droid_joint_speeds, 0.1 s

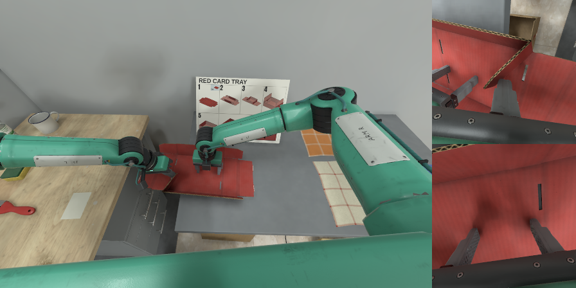R joints 82 15 -113 94 -101 66 -87, 517 -1 875, 0 0 -100, -17 -99 0, 80. L joints 88 49 -118 118 -106 40 -119, 483 146 924, 11 -40 -91, 22 90 -37, 0. Torso joints 741. Base. Head -4 50. Camera 130 -5 1527, 63 -5 -77, -8 -100 0

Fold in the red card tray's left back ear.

[0.00, 0.00, 0.00, 0.01, 0.00, 0.01, 0.01, 0.27, 0.11, 0.35, 0.01, 0.00, 0.35, 0.07, -0.54, 1.00, -0.001, 0.000, 0.000, 0.00, 0.00, 0.00]
